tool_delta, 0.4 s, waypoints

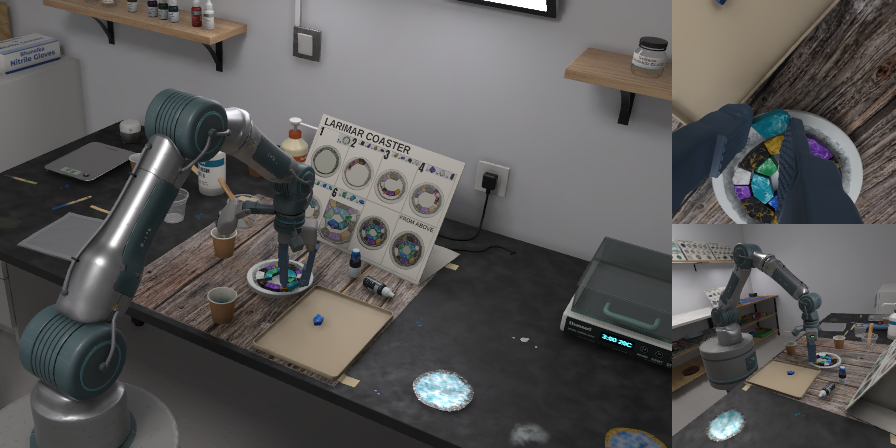R -53 992 1516, -1 100 -2, -100 -1 4, 26. Base. Camera 1034, 3 49 87, 100 -5 0

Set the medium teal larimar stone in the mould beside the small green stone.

R458525506506499522497 B500500500
